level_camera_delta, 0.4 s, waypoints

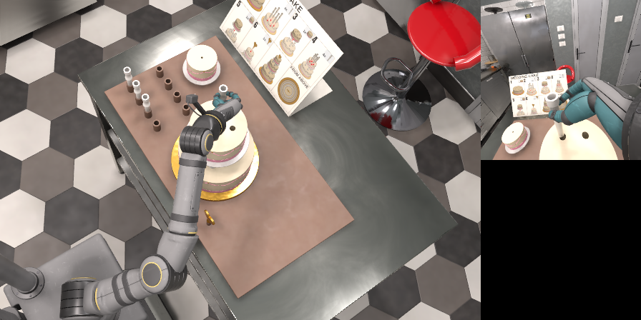R 56 1200 673, -19 60 78, 97 -1 24, 6, tips 14 26 105, 14 51 106, 6 38 53. Base. Camera 1570, 8 92 38, 100 -8 0

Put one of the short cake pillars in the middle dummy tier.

R501532497500500499494t501510497i501490497m500500500 B500500500
